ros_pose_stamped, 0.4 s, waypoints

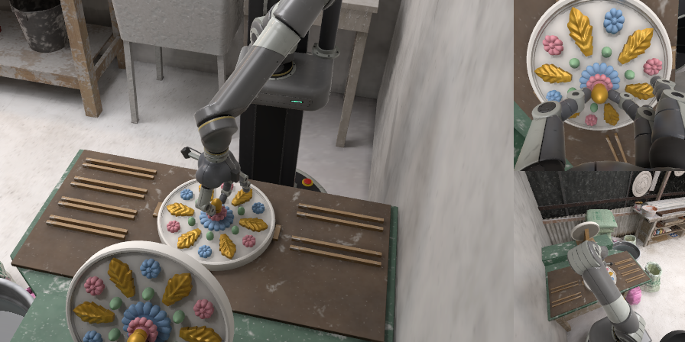R 528 -73 863, 0 0 -100, -91 41 0, 27, tips 0 -26 176, 30 95 176, 0 25 179, -30 95 176. Camera 1484 138 1959, -70 -8 -70, -16 99 4
pose: {position: {x: 0.5281, y: -0.0732, z: 0.8634}, orientation: {x: 0.545, y: -0.839, z: 0.000, w: 0.000}}
gripper: {position: 0.0271}
thumb: {thumb_x: 0.0000, thumb_y: -0.0258, thumb_z: 0.1759}
index: {index_x: 0.0303, index_y: 0.0953, index_z: 0.1763}
middle: {middle_x: 0.0000, middle_y: 0.0245, middle_z: 0.1786}
ring: {ring_x: -0.0303, ring_y: 0.0951, ring_z: 0.1763}

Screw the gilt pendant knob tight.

pose: {position: {x: 0.5270, y: -0.0744, z: 0.8745}, orientation: {x: 0.541, y: -0.841, z: 0.002, w: -0.001}}
gripper: {position: 0.0616}
thumb: {thumb_x: 0.0000, thumb_y: -0.0464, thumb_z: 0.1754}
index: {index_x: 0.0303, index_y: 0.1145, index_z: 0.1650}
middle: {middle_x: 0.0000, middle_y: 0.0428, middle_z: 0.1781}
ring: {ring_x: -0.0303, ring_y: 0.1127, ring_z: 0.1665}
